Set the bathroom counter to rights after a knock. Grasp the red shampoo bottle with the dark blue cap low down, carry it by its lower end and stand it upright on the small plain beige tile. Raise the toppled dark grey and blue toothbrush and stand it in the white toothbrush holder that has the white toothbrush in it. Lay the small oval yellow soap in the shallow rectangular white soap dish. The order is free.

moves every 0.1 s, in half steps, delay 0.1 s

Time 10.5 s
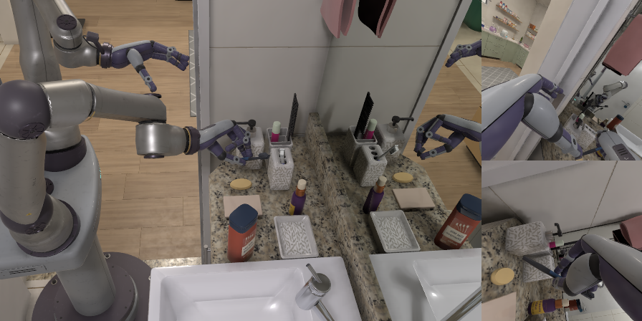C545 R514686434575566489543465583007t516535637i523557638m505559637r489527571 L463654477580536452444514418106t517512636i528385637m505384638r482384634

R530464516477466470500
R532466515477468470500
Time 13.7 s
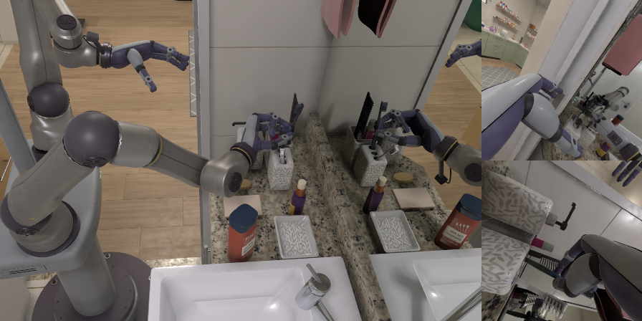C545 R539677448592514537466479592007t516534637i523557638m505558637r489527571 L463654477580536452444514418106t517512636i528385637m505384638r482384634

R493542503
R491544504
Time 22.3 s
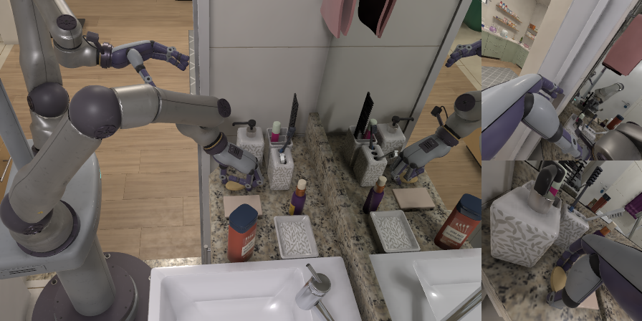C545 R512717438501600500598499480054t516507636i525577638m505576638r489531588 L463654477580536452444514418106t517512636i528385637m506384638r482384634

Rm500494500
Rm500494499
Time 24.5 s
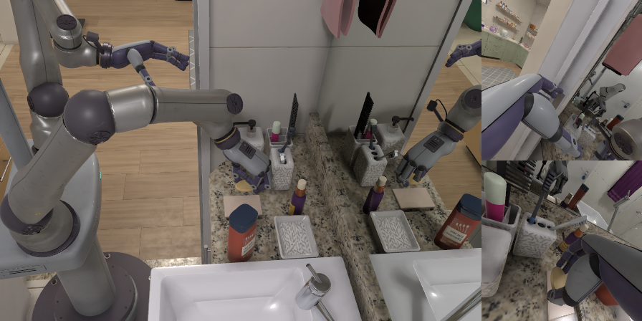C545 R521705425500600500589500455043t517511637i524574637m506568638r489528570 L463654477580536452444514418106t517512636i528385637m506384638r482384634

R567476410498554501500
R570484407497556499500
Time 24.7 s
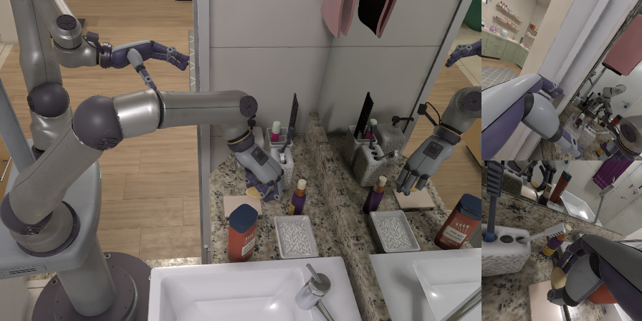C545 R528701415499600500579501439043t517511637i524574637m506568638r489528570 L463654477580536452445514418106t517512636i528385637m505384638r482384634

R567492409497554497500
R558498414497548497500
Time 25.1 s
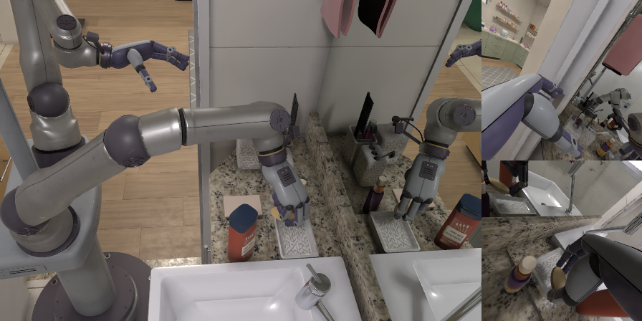C545 R541699396500600499550499414043t517511637i524574637m505568638r489528570 L463654477580536452445514418106t517512636i528385637m506384638r482384634

R518502465499518498500
R509500484499508498500
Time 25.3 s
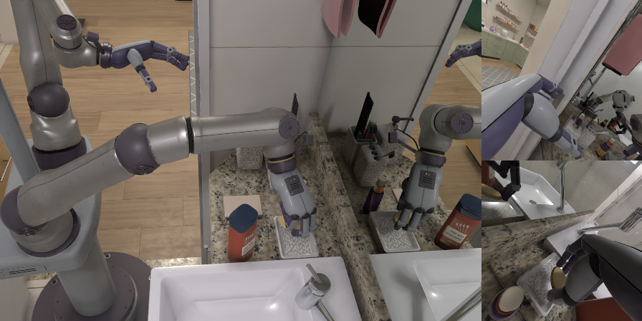C545 R544700390500600499541499409043t517511637i524574637m506568638r489528570 L463654477580536452445514418106t517512636i528385637m506384638r482384634

hold
hold
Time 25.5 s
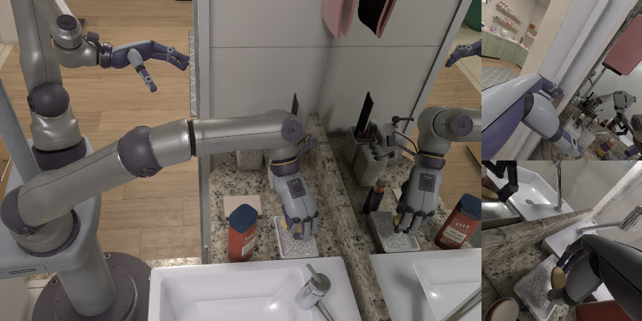C545 R545700389501600499540499408043t517511637i524574637m505568638r489528570 L463654477580536452444514418106t517512636i528385637m505384638r482384634

hold
R503502503
R507506506
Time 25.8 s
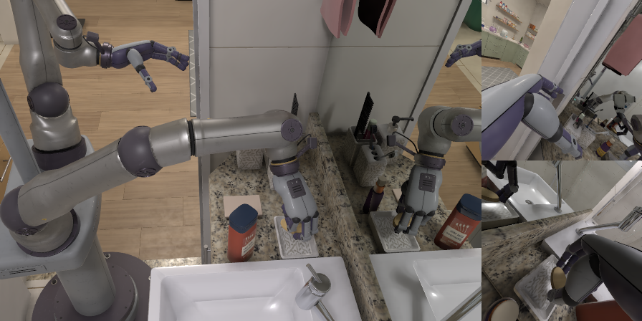C545 R545700389501600499540498408043t517511637i524574637m506568638r489528570 L463654477580536452444514418106t517512636i528385637m506384638r482384634

R510514509
R510522509
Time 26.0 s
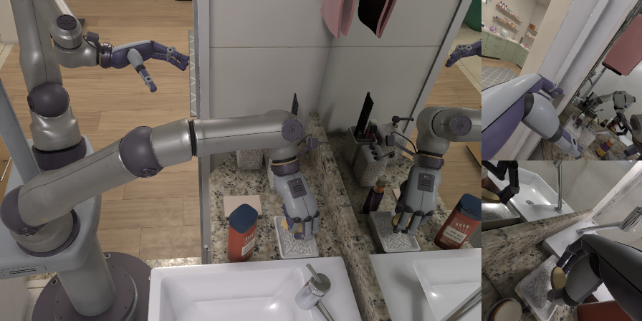C545 R545700390501600499540498408043t517511637i524574637m506568638r489528570 L463654477580536452444514418106t517512636i528385637m505384638r482384634

R506526504t499515499m500491497
R503524501
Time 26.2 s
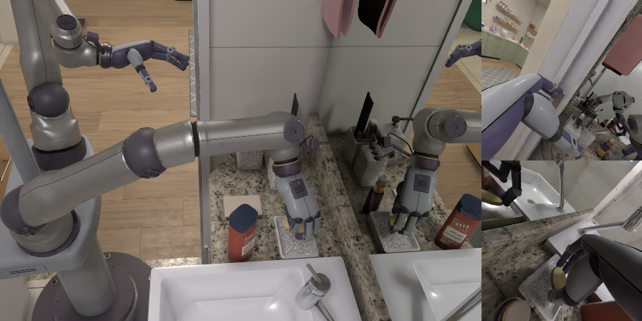C545 R547703391501600499540498408043t517511637i524574637m505568638r489528570 L463654477580536452444514418106t517512636i528385637m506384638r482384634

R502522499
R500520500
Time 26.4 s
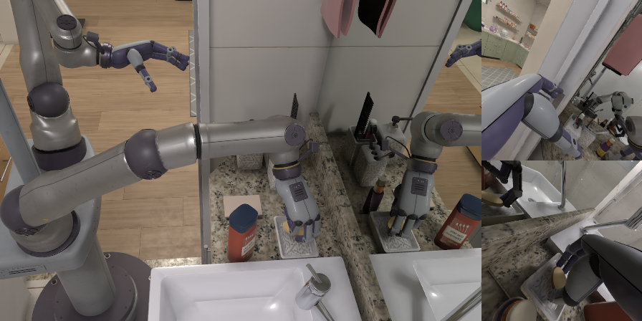C545 R547705391501600499540498408043t516512637i524574637m506568639r489528570 L463654477580536452444514418106t517512636i528385637m506384638r482384634

R500514500
R501506502
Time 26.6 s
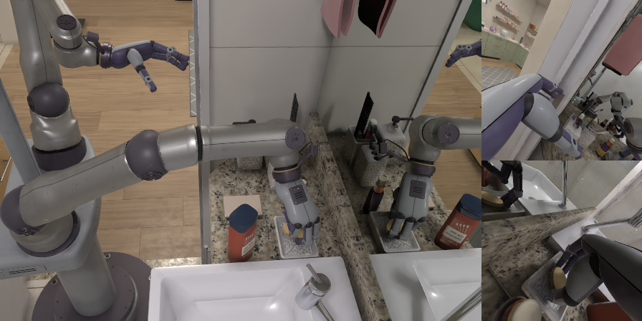C545 R547708391501600499540498408043t516512637i525574637m505569639r489528570 L463654477580536452444514418106t517512636i528385637m505384638r482384634

R500502500
hold
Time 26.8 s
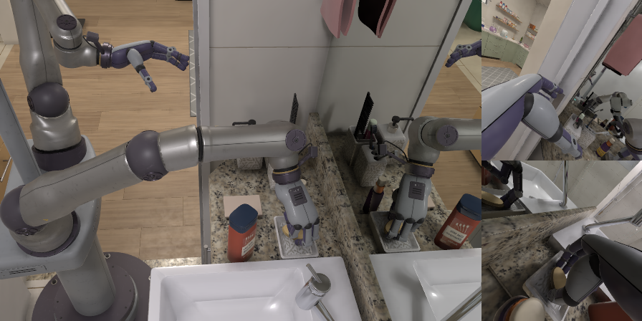C545 R547708391501600499540498408043t516512637i525574637m506569639r489528570 L463654477580536452444514418106t517512636i528385637m505384638r482384634

hold
Rt500507500i500498500m500495498
Rt499500500i500501500m500501500
Rt500499500
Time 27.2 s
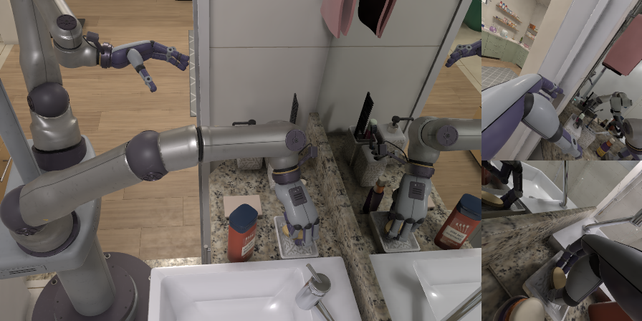C545 R547708391501600499540498408043t516511637i525574637m505569639r489528570 L463654477580536452444514418106t517512636i528385637m506384638r482384634

Rt500499500i500502500m500502500
Rt500498500i500502500m500502500
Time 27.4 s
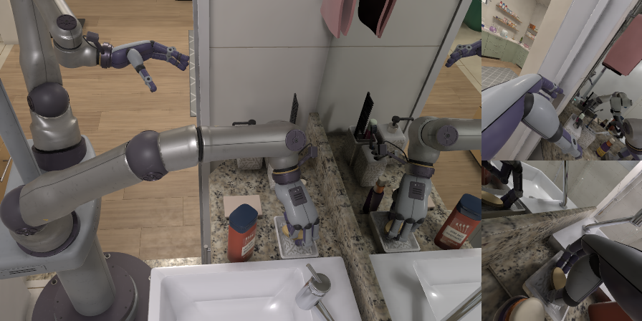C545 R547708391501600499540498408046t516510637i525575637m505570639r489528570 L463654477580536452444514418106t517512636i528385637m506384638r482384634

Rt500498500i500503500m500503500
Rt501494499i501511500m500513499r500500507
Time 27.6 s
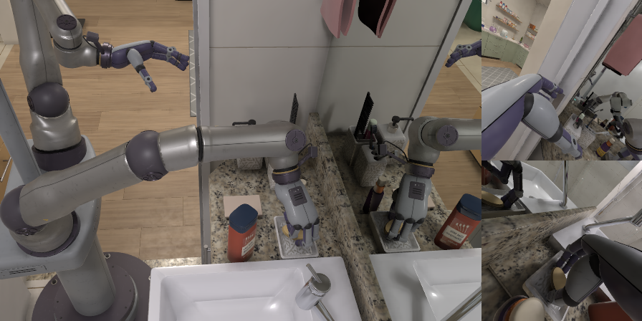C545 R547708391501600499540498408048t516509637i525576637m505571639r489528570 L463654477580536452444514418106t517512636i528385637m505384638r482384634

Rt501494500i501514501m500521499r500501510
Rt501498500r500501512
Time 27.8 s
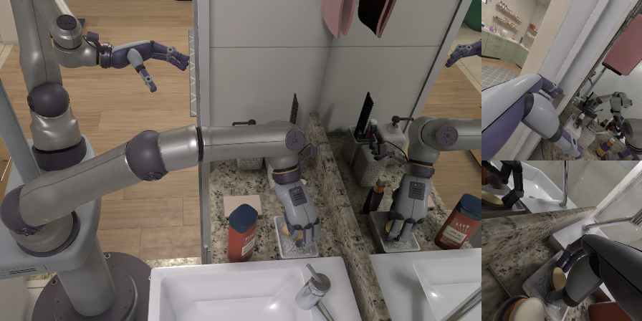C545 R547708391501600499540498408053t516507637i525579637m505575639r489527572 L463654477580536452444514418106t517512636i528385637m506384638r482384634

Rt500501500i501506500r500502510
R501498502r500502508
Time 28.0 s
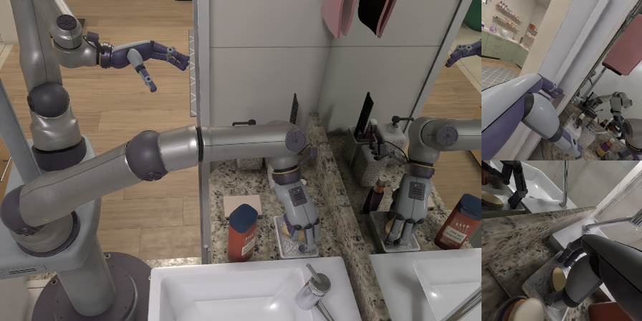C545 R547708391501600499540498408068t516505637i526589638m505589638r489528580 L463654477580536452444514418106t517512636i528385637m505384638r482384634

R500492500r500502505
R498482501500502500500t500502500i500501500
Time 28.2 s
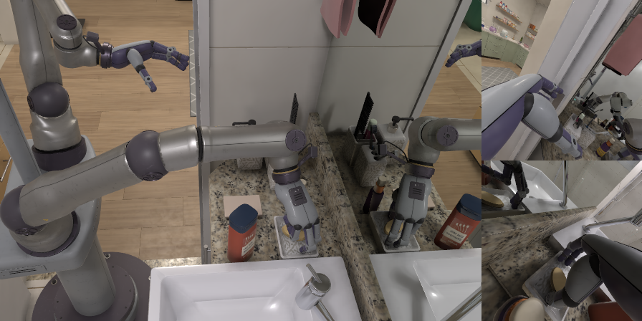C545 R547708391501600499540498408069t516506637i526591638m505592638r489529585 L463654477580536452444514418106t517512636i528385637m506384638r482384634

R495470504499504498500t500503500
R488466513498512494500t500504500
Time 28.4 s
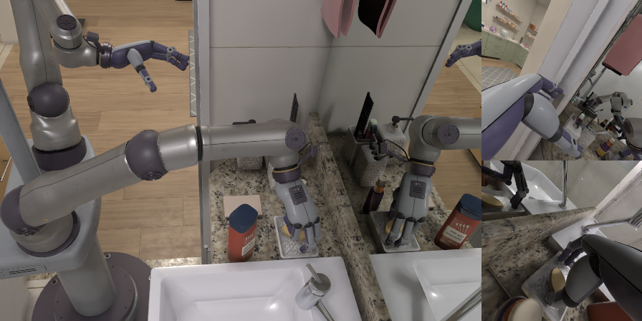C545 R547707391501600499539498408068t516507637i526591638m505592638r489530588 L463654477580536452444514418106t517512636i528385637m505384638r482384634

R478468522496520489500
R468476534493528483500
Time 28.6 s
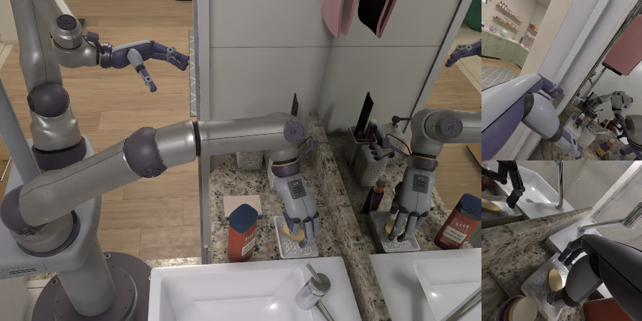C545 R546703392503600498536497407066t516509637i526592638m506592638r489530588 L463654477580536452444514418106t517512636i528385637m506384638r482384634

R458484547492534480500m500499500
R451492554490536476500
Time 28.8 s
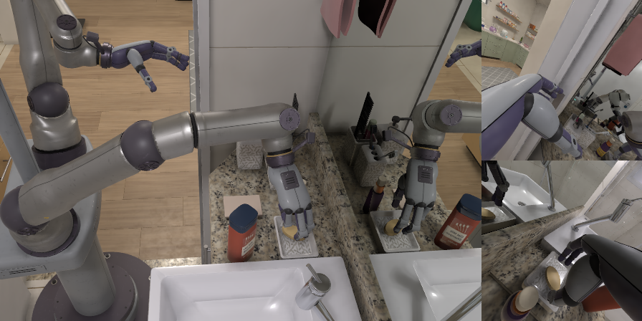C545 R543700395509599495526493404065t516510637i526592638m505592638r489530588 L463654477580536452444514418106t517512636i528385637m506384638r482384634

R446498554491536473500
R440500550493536471500
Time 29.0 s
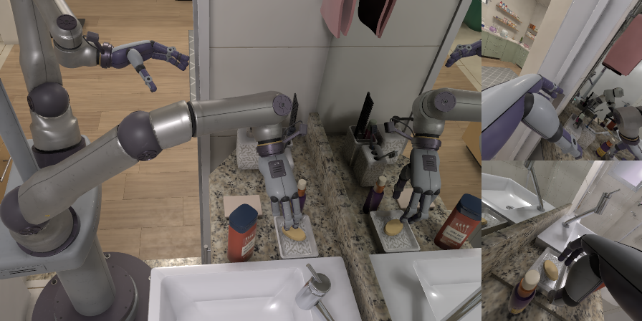C545 R538699401517598490512487402065t516511637i526592638m506592638r489530588 L463654477580536452444514418106t517512636i528385637m505384638r482384634

R437500542493534471500
R436500528493534471500
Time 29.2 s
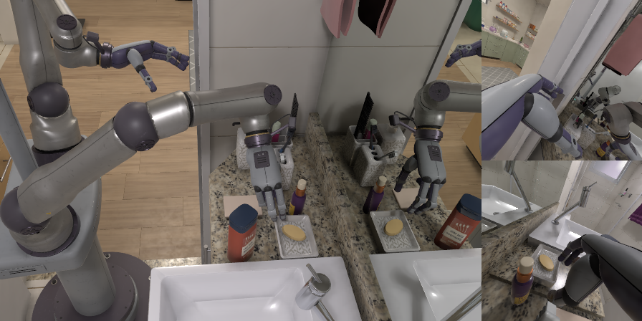C545 R532698406527595484497484401064t516511637i526592638m505592638r489530588 L463654477580536452444514418106t517512636i528385637m506384638r482384634

R432500514494534468500
R430498498493534466500
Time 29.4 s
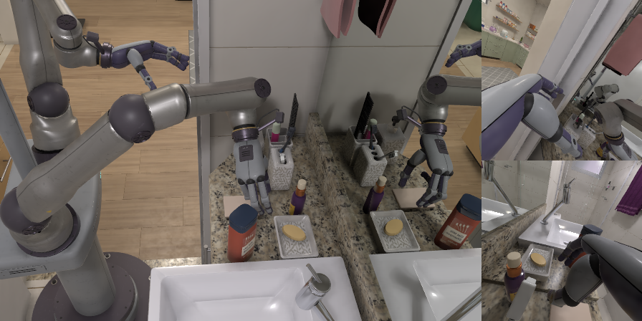C545 R525698409535591477483482403064t516511637i526592638m505592638r489530588 L463654477580536452444514418106t517512636i528385637m506384638r482384634

R429496483495534465500
R429498468494534464500
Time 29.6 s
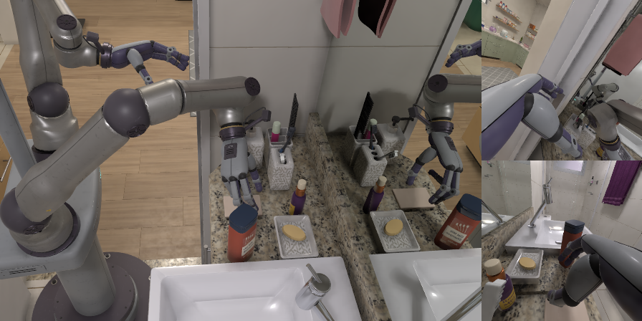C545 R518697409544585470469483406064t516511637i526592638m505592638r489530588 L463654477580536452444514418106t517512636i528385637m506384638r482384634

R433498456496534463500
R440500453496532463500
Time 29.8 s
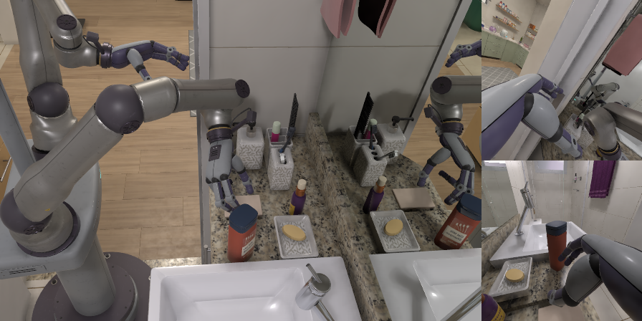C545 R511696406552577462455487411064t516511637i526592638m505592638r489530588 L463654477580536452444514418106t517512636i528385637m506384638r482384634

R448500452495528467500
R463502461496522474500
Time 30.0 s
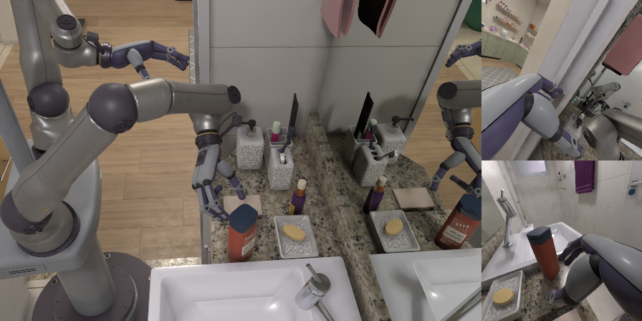C545 R504696400558568455444493417064t516511637i526592638m506592638r489530588 L463654477580536452444514418106t517512636i528385637m506384638r482384634

R476502473497514482500
R488502486498508490500
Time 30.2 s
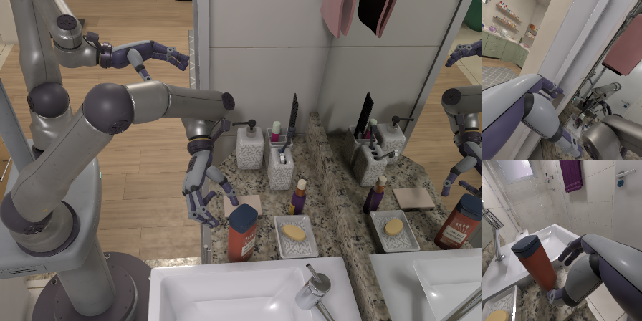C545 R500696396561560449437498422064t516511637i526592638m505592638r489530588 L463654477580536452444514418106t517512636i528385637m506384638r482384634

hold
R499502498
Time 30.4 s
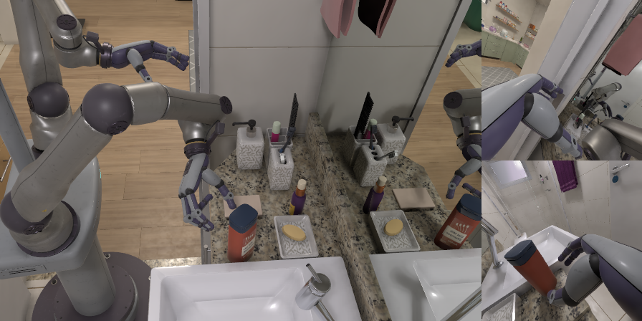C545 R499696394562557447435500424064t516511637i526592638m506592638r489530588 L463654477580536452444514418106t517512636i528385637m505384638r482384634

hold
hold
R505504496t500495500i500505500m500505500
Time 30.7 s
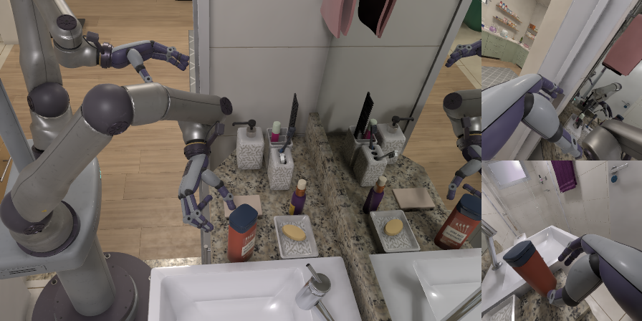C545 R498696394562557446435500424064t516511637i526592638m506592638r489530588 L463654477580536452444514418106t517512636i528385637m506384638r482384634

R510508492
R517514484t500496500
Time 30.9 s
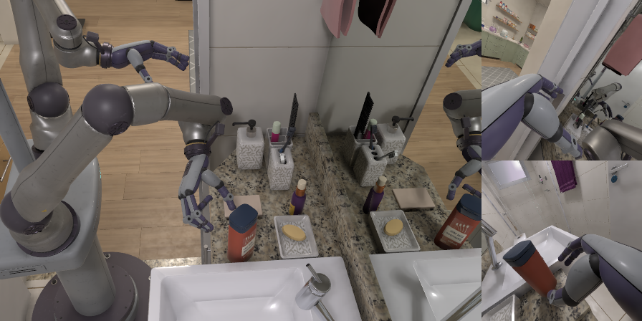C545 R499696393562557446435500424066t516510637i526593638m505592638r489530588 L463654477580536452444514418106t517512636i528385637m506384638r482384634

R523518478
R526522474
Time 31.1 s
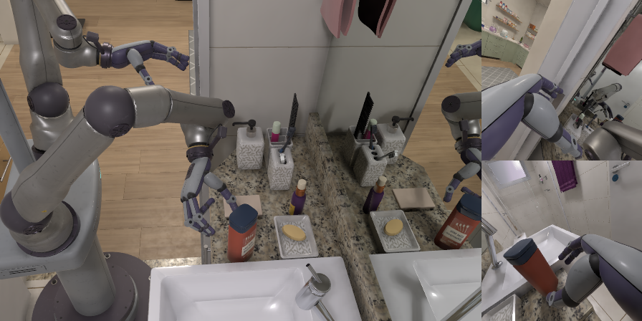C545 R501697392562557446435500424073t516506637i527596638m505596638r489530588 L463654477580536452444514418106t517512636i528385637m506384638r482384634

R525524477
R525524477
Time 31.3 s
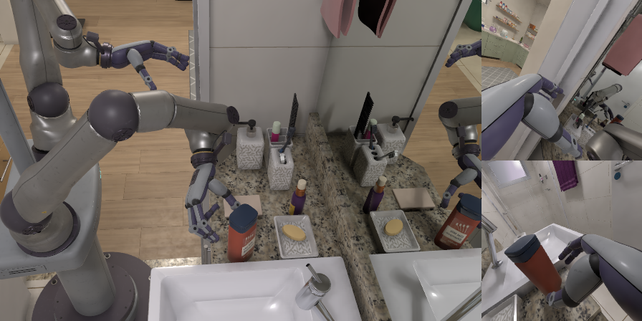C545 R503700389562557446434500424074t516506637i527596638m506596638r489530588 L463654477580536452444514418106t517512636i528385637m505384638r482384634

R524522480
R522522480
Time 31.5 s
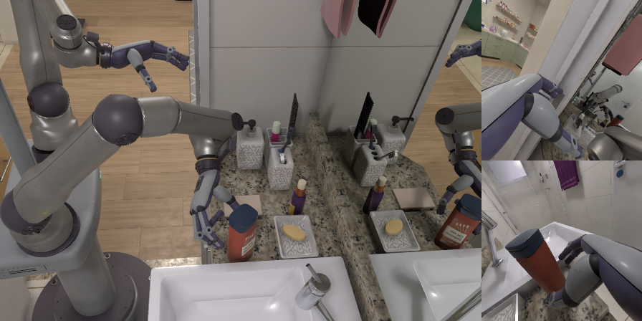C545 R506702386562557446434500424074t516506637i527596638m505596638r489530588 L463654477580536452444514418106t517512636i528385637m506384638r482384634

R520520481
R516516485
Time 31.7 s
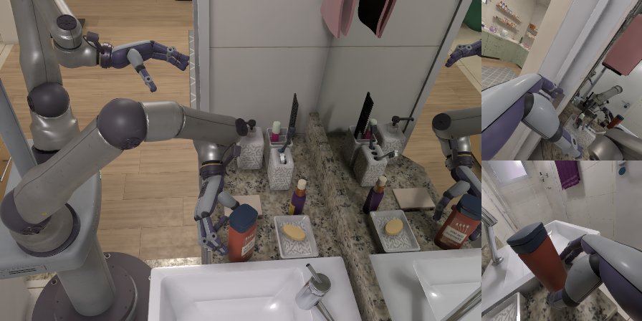C545 R509705384562557446434500424074t516506637i527596638m506596638r489530588 L463654477580536452444514418106t517512636i528385637m506384638r482384634

R510510492
hold
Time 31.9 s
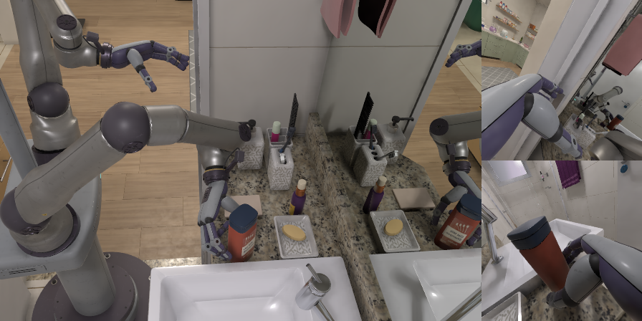C545 R510707383562558447434500424074t516506637i527596638m505596638r489530588 L463654477580536452444514418106t517512636i528385637m505384638r482384634

hold
hold
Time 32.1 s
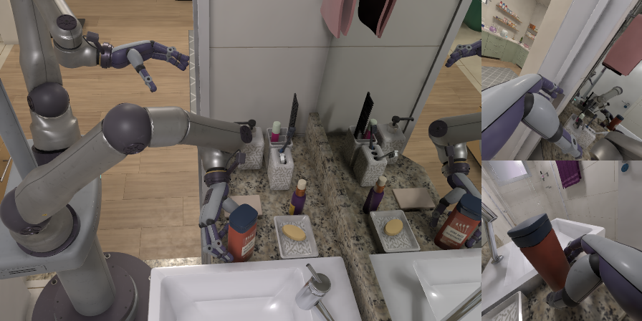C545 R511707382562557447435500424073t516506637i527596638m506596638r489530588 L463654477580536452444514418106t517512636i528385637m506384638r482384634

Rt500506500i499495500m500495500
hold
Rt500506500i500495500m500495500
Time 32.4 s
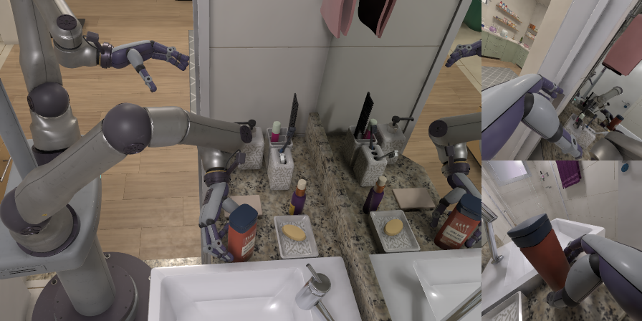C545 R511707382562557447435500424069t516509637i526594638m505594638r489530588 L463654477580536452444514418106t517512636i528385637m505384638r482384634

Rt500505500i500495500m500495500
Rt500505500i500495500m500495500
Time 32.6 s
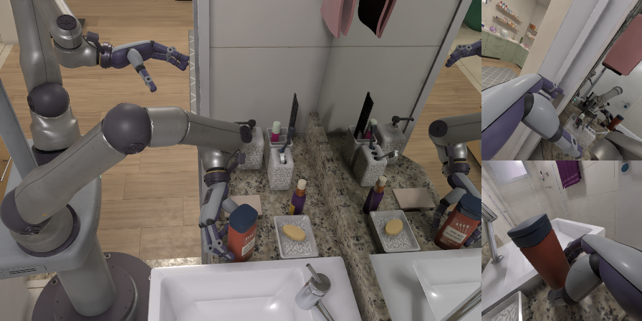C545 R511707382562557447435500424063t516512637i526591638m506591638r489530588 L463654477580536452444514418106t517512636i528385637m506384638r482384634

Ri500499500m500495500
Rt500504500i500501500m500501500
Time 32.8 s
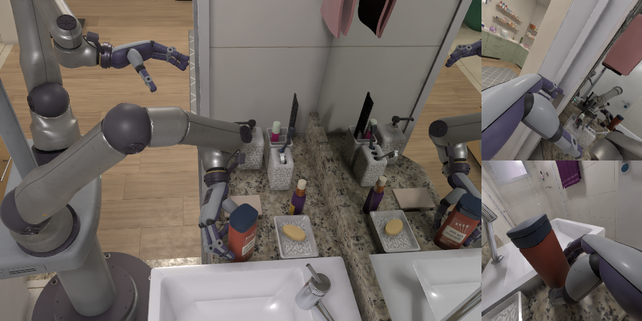C545 R511707382562557447435500424057t516515637i526589638m505588638r489530588 L463654477580536452444514418106t517512636i528385637m506384638r482384634

Rt500504500
Rt500499500i500499500m500499500
Rt501509499i500494500m500493499r500500498
Rt501519497i499489499m500488498r500498495
R502500499t502526495i499486498m500486496
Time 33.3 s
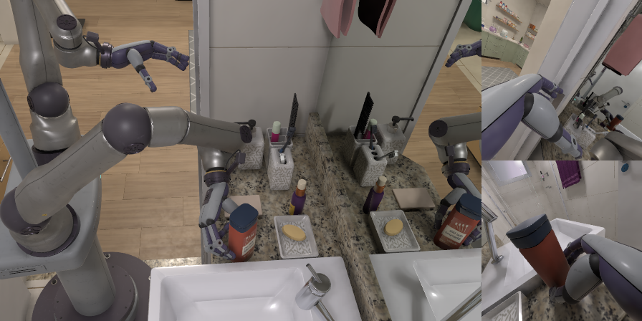C545 R511707382562558447435500424053t516518637i526588638m505587638r489530587 L463654477580536452444514418106t517512636i528385637m505384638r482384634

Rr500499495
Rt502526494i499486498m500485496r500499495
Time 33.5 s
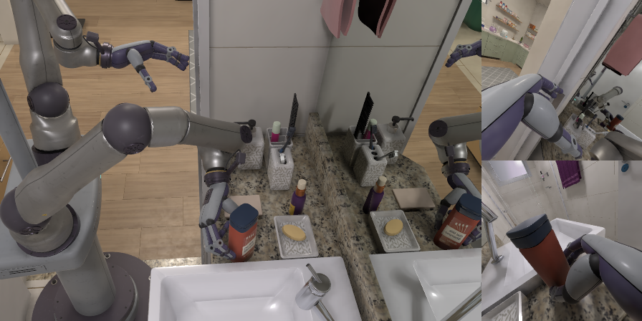C545 R511707382562558447435500424051t516519637i526587638m505586638r489529583 L463654477580536452444514418106t517512636i528385637m505384638r482384634

R500500500r500499495
Rr500499495
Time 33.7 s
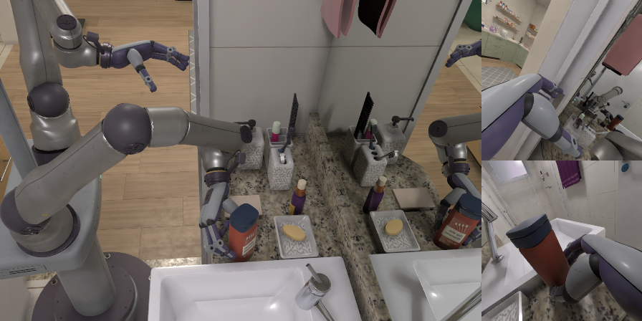C545 R511707382562558447435500424051t516519637i526587638m505586637r489528580 L463654477580536452444514418106t517512636i528385637m505384638r482384634

Rr500499495
R500498500r500499495
